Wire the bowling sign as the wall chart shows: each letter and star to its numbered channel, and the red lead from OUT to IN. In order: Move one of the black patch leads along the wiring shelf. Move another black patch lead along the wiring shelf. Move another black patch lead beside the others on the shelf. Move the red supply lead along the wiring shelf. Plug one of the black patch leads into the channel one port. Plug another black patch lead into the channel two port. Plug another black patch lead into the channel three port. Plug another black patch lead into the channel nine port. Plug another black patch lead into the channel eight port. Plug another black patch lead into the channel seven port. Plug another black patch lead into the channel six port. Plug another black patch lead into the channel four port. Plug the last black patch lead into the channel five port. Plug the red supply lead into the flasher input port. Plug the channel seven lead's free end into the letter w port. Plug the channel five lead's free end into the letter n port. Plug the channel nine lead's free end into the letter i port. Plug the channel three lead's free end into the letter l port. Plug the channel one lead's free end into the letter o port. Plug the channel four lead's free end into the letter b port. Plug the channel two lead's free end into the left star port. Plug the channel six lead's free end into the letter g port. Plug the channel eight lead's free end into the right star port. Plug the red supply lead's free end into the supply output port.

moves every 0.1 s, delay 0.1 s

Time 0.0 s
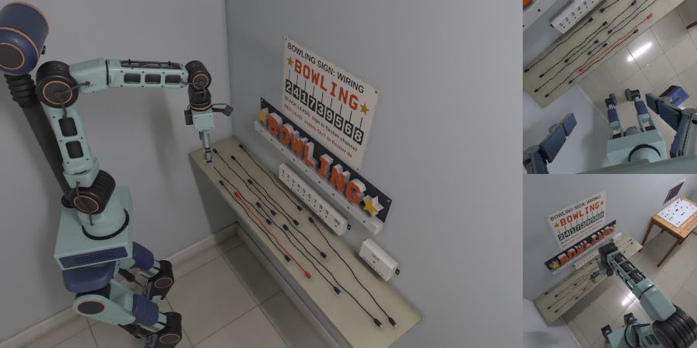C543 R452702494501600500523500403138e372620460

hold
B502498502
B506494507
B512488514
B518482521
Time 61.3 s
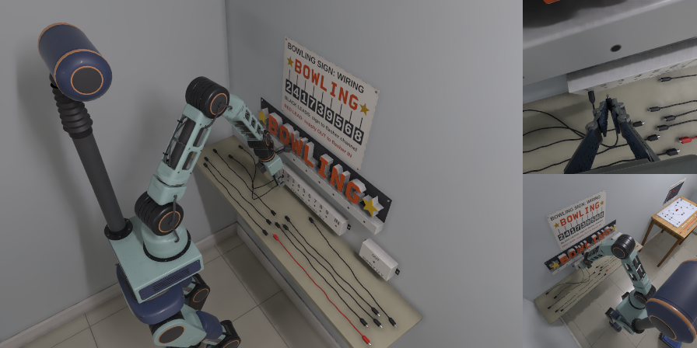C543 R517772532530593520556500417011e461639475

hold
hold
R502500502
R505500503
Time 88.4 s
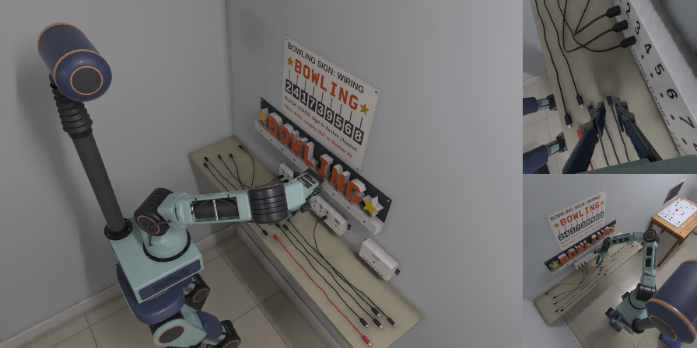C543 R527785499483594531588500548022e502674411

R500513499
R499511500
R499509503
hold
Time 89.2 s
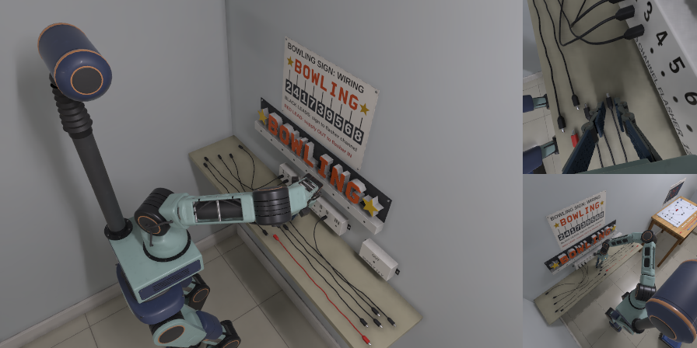C543 R526791500483594530587500549022e504678413

R500502501
R499503503
R499504504
R499504504
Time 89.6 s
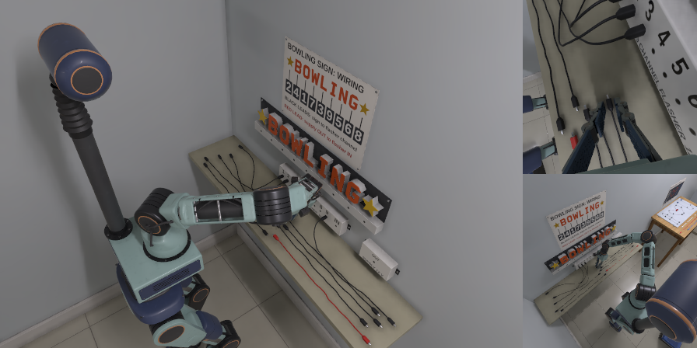C543 R526792501483594530587500549022e504678414

R500500500
hold
hold
hold
hold
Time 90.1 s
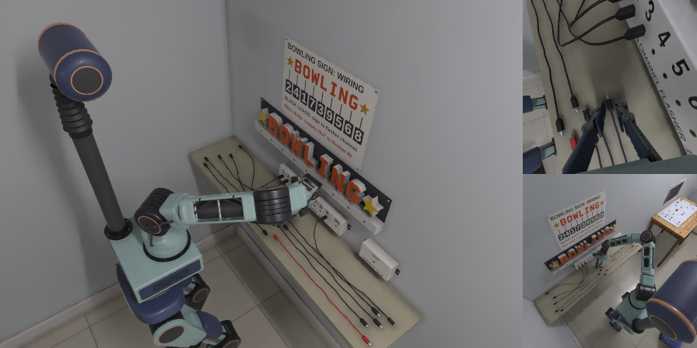C543 R526792501483594530587500549022e504678414

hold
R500500500500500500478
hold
hold
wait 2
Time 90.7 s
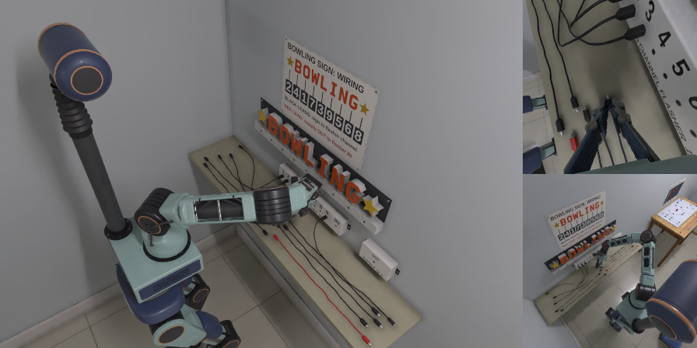C543 R526792501483594530587500549011e504678414

hold
R500491499500502500500
R501482498500506500500
R504480496500515500500
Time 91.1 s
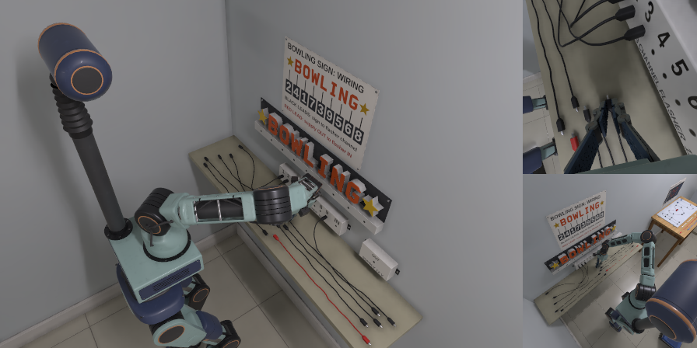C543 R526791501483594531588500548011e504677413

R506484494500523500500
R508485492500529500500
R510484491501532500500
R512484489500533500500
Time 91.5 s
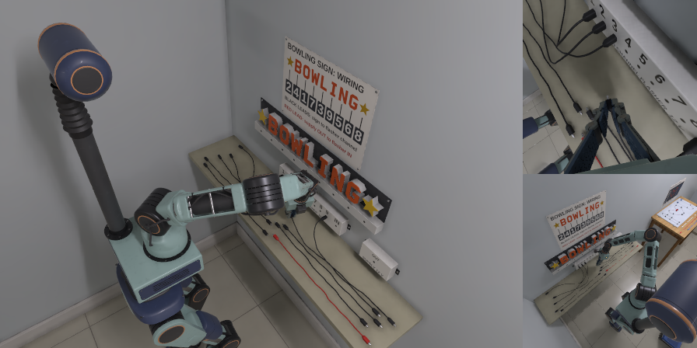C543 R528783498494594534598500518011e497665413

R513484488500533500500
R514485489500533500500
R515486488499533500500
R516487488499533500500
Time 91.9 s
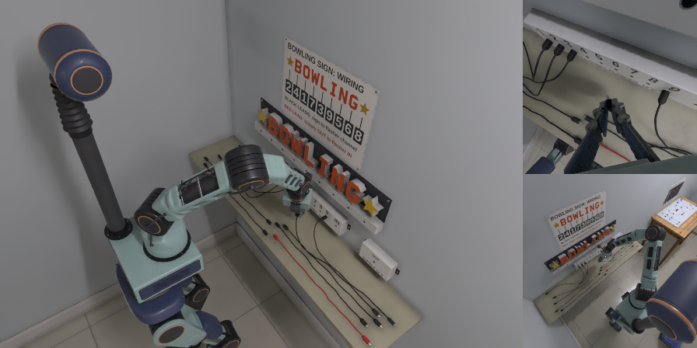C543 R534776493512593534595499468011e487649420

R516489489499533500500
R515491492500529500500
R514495496500524500500
R514501500499515500500
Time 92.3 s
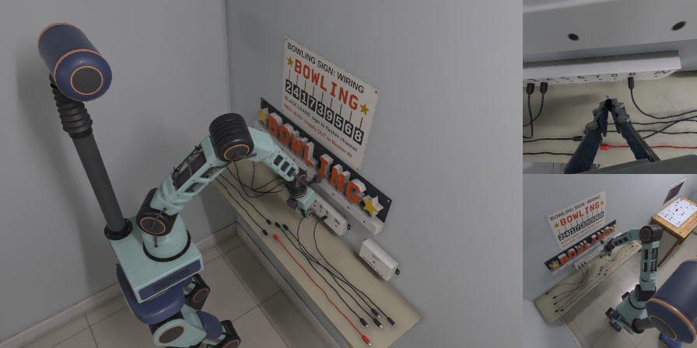C543 R541771489526593525569500428011e478639434

R514505504499508500500
R508505504
R502502502500501499500
hold
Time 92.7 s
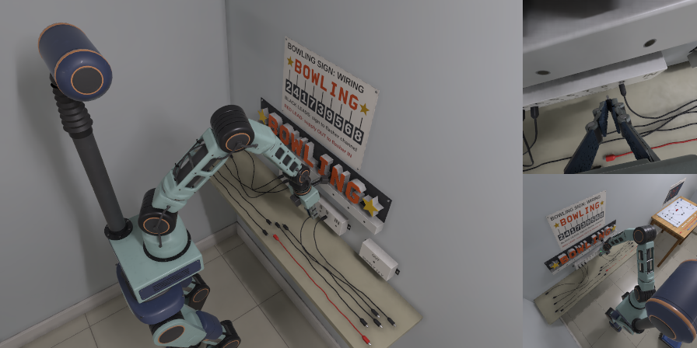C543 R546772490530593520557500418011e479640442

hold
hold
R504499502500501500500
R507499504500503500500
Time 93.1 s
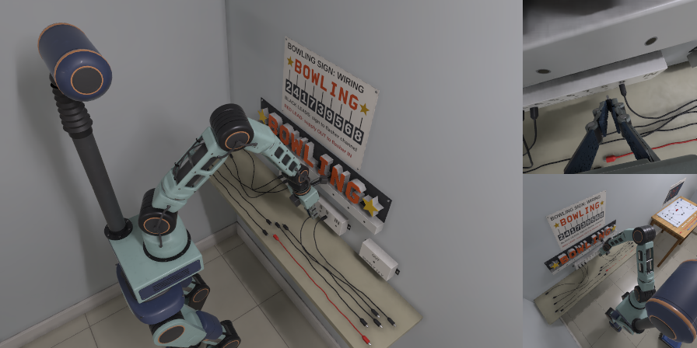C543 R546772490530593520557499418011e479640443

R508500505
R507500505
R506500505
R507500505
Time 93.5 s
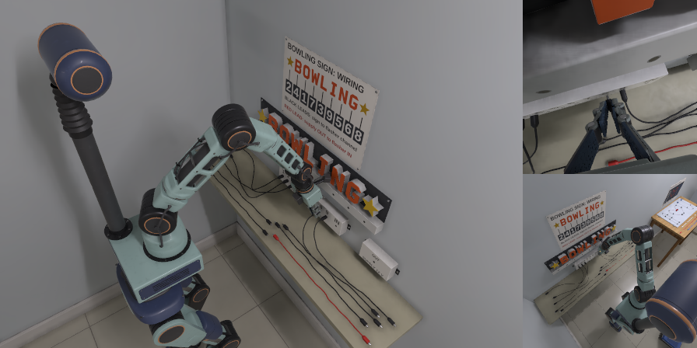C543 R549772492531593519555499416011e480641444

R508500506e506505497
R510500507e506505497
Re504503500
hold
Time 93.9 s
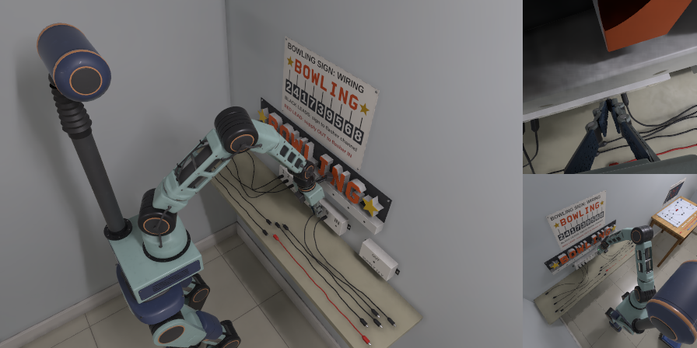C543 R551772493530594518554499416011e482643444

hold
hold
R503500502501500499515
R501500501501500499511
